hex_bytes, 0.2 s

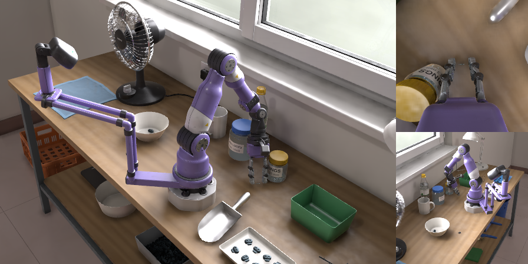R 212 899 1115, 5 93 -37, -99 0 -14, 28. Camera 924, 1 55 84, 100 -2 0

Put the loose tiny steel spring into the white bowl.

7E77F6832800800800A9A
